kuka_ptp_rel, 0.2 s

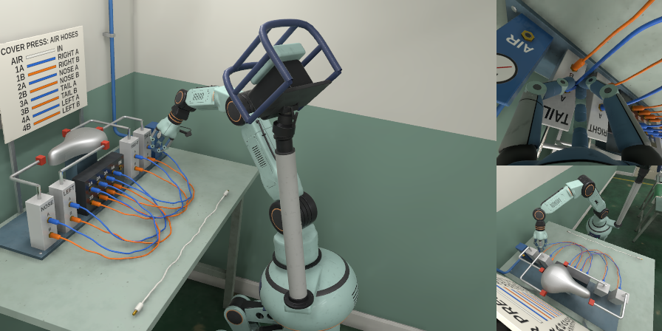R joints 32 23 76 33 50 -146, 599 -256 112, 49 8 -87, -17 99 0, 4, tips 0 -16 145, 9 2 148, -2 4 147. Torso joints 84. Base. Camera -206 1296 919, 23 -87 -44, -95 -30 10

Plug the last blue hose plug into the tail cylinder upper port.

PTP_REL {A1 0.26, A2 -0.51, A3 0.82, A4 0.30, A5 -0.13, A6 -0.51}
GRIP(0.0)
